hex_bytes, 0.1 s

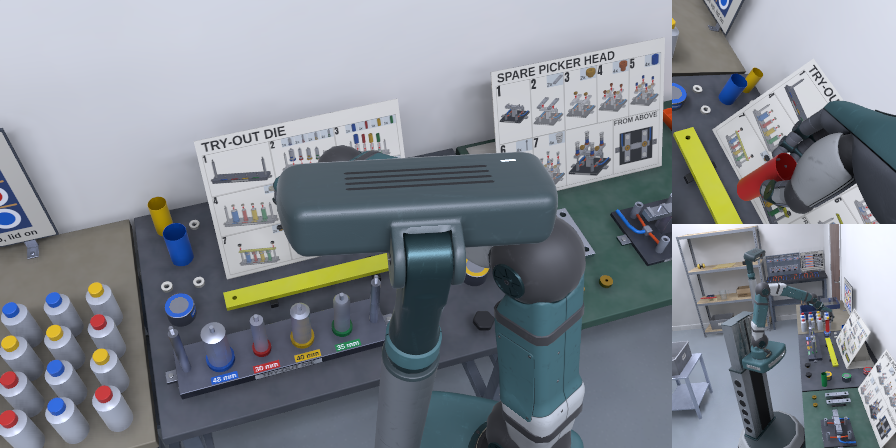R -84 922 767, 0 100 0, -64 0 77, 25, tips 15 27 124, 21 67 125, 4 67 125. Base. Camera 1166, -1 77 63, 100 1 0

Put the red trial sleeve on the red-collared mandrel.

9267AA7FD7F2809761E56800800800800800800800800800800800800
